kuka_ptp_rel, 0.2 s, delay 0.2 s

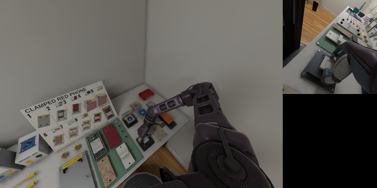R joints 74 57 -122 104 120 -40 -76, 311 -169 29, -21 -3 -98, -15 99 0, 20, tips 14 16 91, 14 60 92, 5 38 54, -8 35 48, -18 35 44. Torso joints 752. Base. Head -28 44. Camera 124 -41 657, 63 -34 -70, -47 -88 0

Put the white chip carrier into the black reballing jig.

GRIP(4.6)
